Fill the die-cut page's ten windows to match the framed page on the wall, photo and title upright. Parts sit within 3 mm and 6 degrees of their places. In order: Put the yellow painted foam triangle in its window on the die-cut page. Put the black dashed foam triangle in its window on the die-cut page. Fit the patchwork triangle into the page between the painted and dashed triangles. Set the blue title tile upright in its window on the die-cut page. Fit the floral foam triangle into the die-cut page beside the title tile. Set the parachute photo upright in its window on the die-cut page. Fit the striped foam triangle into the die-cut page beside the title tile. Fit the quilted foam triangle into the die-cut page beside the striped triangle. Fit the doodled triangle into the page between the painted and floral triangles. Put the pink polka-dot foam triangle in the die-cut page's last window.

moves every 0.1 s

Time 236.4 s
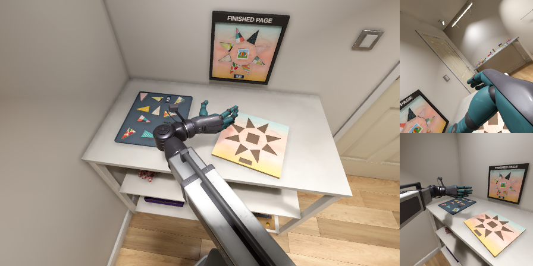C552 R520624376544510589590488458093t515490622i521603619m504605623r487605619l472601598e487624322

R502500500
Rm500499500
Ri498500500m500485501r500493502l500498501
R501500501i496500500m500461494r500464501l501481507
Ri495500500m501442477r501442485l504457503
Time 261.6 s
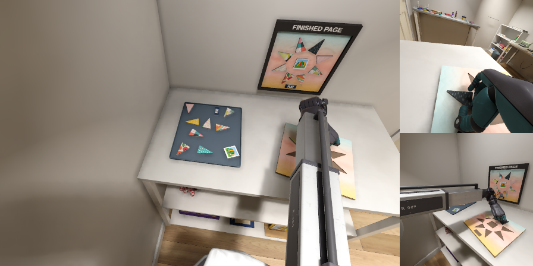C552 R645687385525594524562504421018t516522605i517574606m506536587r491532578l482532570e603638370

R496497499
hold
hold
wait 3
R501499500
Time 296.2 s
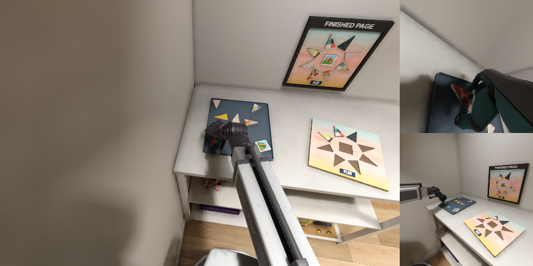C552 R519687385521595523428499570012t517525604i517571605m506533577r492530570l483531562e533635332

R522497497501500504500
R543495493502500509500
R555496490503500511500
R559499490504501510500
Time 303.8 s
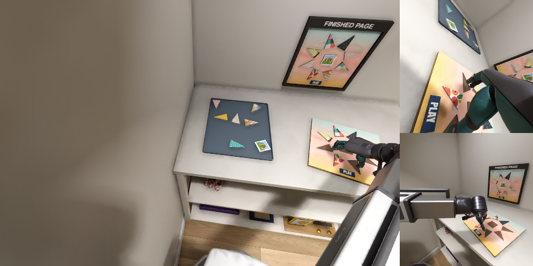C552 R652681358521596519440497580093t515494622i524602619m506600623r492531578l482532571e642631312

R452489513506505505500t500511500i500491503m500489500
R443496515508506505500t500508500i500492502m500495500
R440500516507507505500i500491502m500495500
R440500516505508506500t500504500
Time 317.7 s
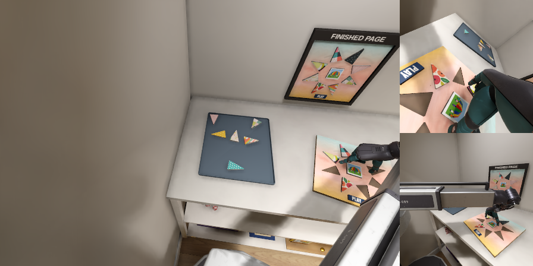C552 R658683347507600504410505543060t515493622i516601620m506536587r491531578l482532570e665630323

R450501518516514491500t500510500i500491503
R445500520517515494500t500510499i499491501
R444500522515515499500t500510495i499491497
R444500522513515503500t500511488i500491491
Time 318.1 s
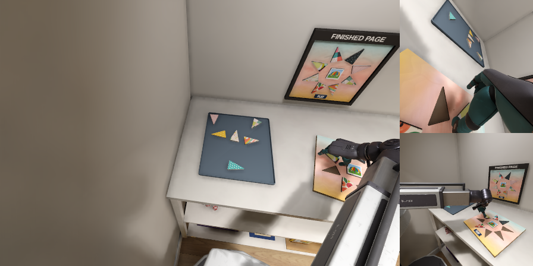C552 R639684358517596521420501560044t515505621i515590621m506536587r491531578l482532570e637633317

R444500522509516506500t500509487i501491487
R444499522506516507500t501507490i502490487
R444499523505515508500t501506495i501496493
R444500523503515508500t501505497i501496496
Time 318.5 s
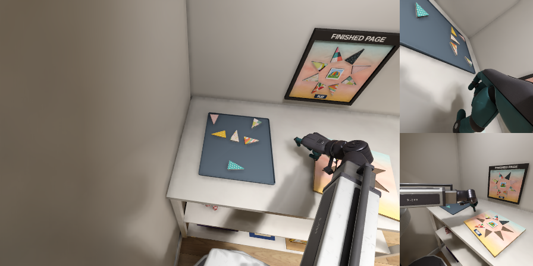C552 R614684368513595527437487576027t516515608i516579607m506536587r491531578l482532570e613636316

R444501523502516507500t500503499i500499500m500500499r500500499l501500500
R444500524501516505500t500501499i500500499m500501500r500500499l500500501
R444499525497516502500t500501500m501500500
R443500525494517498500t500504499i500497499m500499498r500499497l501500498
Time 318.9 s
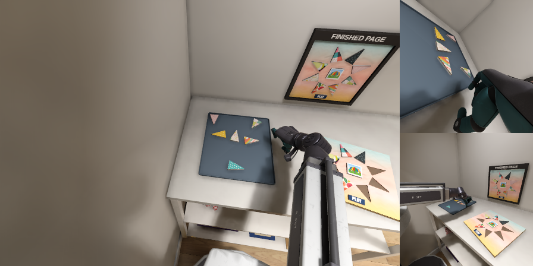C552 R589684378513596523458485590024t516518606i517578606m506537587r492532578l482532570e588636321

R442500523493518493500t500501499i500499499m500499500r499500500l501501500
R444500520494518490500m500500501r500500501
R455507516496515489500i500501500r500500501
R470515511498510490500t500499500l500500501
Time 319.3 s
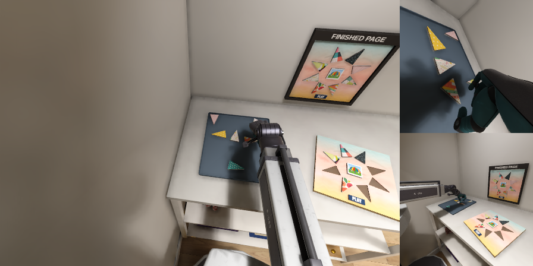C552 R565686387532594507483498599022t516519606i517577605m507536587r491531578l482533570e558635331

R486511505499505495500l500500501
R497503501
R501500500500500500500
hold
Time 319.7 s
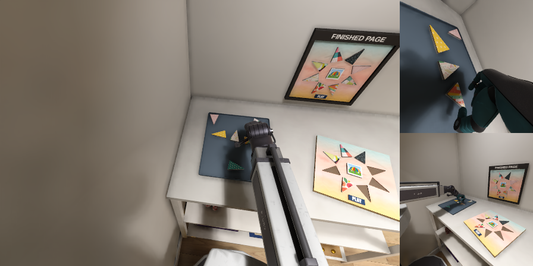C552 R562688387535593506486499599023t516519606i517578605m507536587r491531578l482532570e551637333

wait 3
R502500500
R503501500
hold
hold
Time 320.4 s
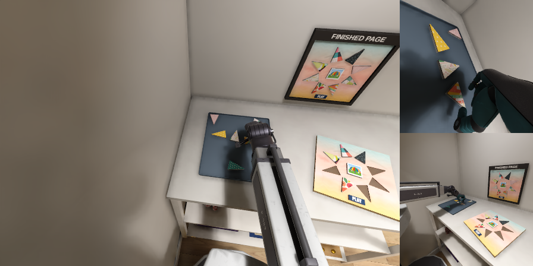C552 R563689387535593506486499599023t516519606i517578605m507536587r491531578l482532570e552637333

hold
R496506502
R492513504499500500500
R495514504
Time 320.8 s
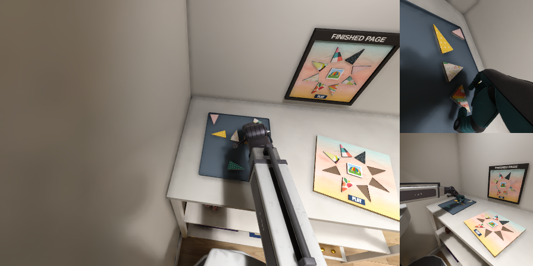C552 R560692388536593505485500599023t516519606i517578605m507536587r491531578l482532570e550639334

R500512501t500502499i500498500
R501509500t501504498i501495500
R501506500t501504498
R501503500t501504499i501495500
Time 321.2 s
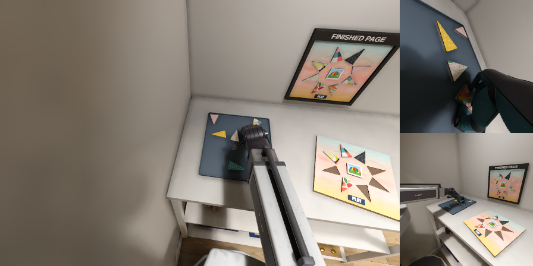C552 R560695389535593505486500599018t517522604i517575605m507536587r491531578l482532570e550643335

Rt500505500i500495500
hold
Rt500503500i500496500
R502502500t500499500i500499500m500500499
R502501500t500501499i500496499m500499497r500499497l501499498
